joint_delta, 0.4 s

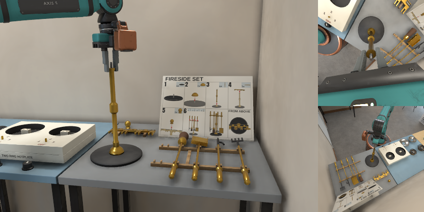R joints 39 9 76 0 95 85, 589 -430 339, 0 1 -100, 83 -56 0, 26. Base. Camera -295 -881 425, 93 29 -23, 29 -96 -2

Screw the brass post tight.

R501500500500501505519 B500500500
